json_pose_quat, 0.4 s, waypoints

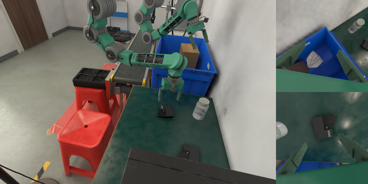R 439 -149 855, 0 0 -100, -70 -72 0, 104. L 413 236 1081, 57 0 -82, -30 -93 -21, 104. Base. Camera 713 -800 1440, -48 61 -62, 77 64 4
{"right": {"position": [0.439, -0.149, 0.855], "rotation": [0.001, -0.926, 0.376, 0.000], "gripper": 0.104}, "left": {"position": [0.413, 0.236, 1.081], "rotation": [0.055, -0.937, 0.179, -0.296], "gripper": 0.104}, "base": [0.000, 0.000, 0.000]}

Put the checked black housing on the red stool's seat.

{"right": {"position": [0.442, -0.166, 0.834], "rotation": [0.001, -0.918, 0.396, 0.000]}, "left": {"position": [0.413, 0.236, 1.080]}}
